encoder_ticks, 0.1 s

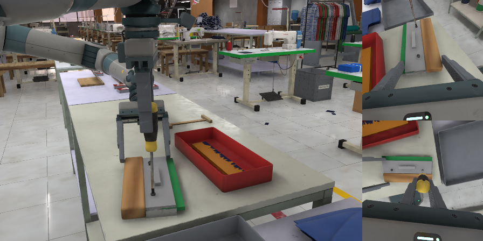R joints 105 65 -97 116 -82 94 -110, 516 -378 188, 0 0 -100, -33 -95 0, 31. L joints 73 14 -92 91 -77 40 -39, 544 -199 37, -15 -75 -64, -98 20 0, 111. Torso joints 707. Base. Camera 384 -969 389, 31 90 -31, 94 -33 -2
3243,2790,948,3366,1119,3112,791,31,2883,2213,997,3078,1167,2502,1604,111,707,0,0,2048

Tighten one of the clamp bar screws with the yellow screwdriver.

3249,2786,935,3364,1121,3104,1224,0,2885,2213,997,3079,1166,2501,1608,107,706,0,0,2048
